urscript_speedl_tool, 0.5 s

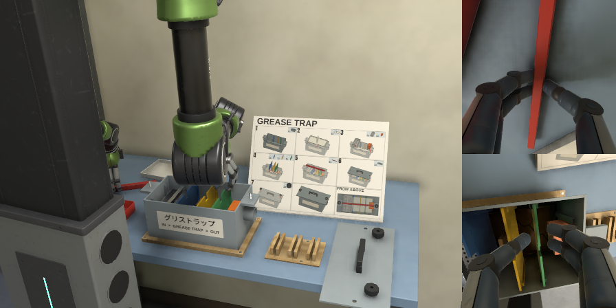R -65 677 1260, 17 98 9, 93 -13 -34, 22, tips 0 -20 146, 12 19 147, -12 19 147. L -455 812 1538, 2 100 -8, -19 8 98, 7, tips 0 12 144, 12 -12 146, -12 -13 146. Base. Camera 831, -3 42 91, 100 6 0

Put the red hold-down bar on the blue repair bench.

speedl(in_tool([-0.015, -0.005, 0.052, 0.00, -0.02, 0.00]), a=5) # right
rq_move(248) # right
set_thumb([0.000, 0.019, 0.000]) # right
set_index([0.000, -0.018, 0.000]) # right
set_middle([0.000, -0.020, 0.000]) # right
speedl(in_tool([0.001, 0.000, -0.003, 0.00, 0.00, 0.00]), a=5) # left
rq_move(224) # left
set_thumb([0.000, 0.069, 0.036]) # left
set_index([0.000, -0.063, 0.032]) # left
set_middle([0.000, -0.063, 0.030]) # left
set_base([0.000, 0.000, 0.000])
